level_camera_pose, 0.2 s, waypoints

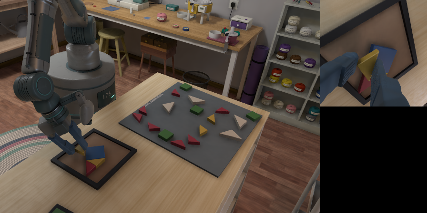R -213 618 652, 40 91 10, 89 -41 22, 27. Base. Camera 676, 4 57 82, 100 -6 0
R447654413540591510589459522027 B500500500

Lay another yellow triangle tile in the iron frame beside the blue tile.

R447656413542590510588457521023
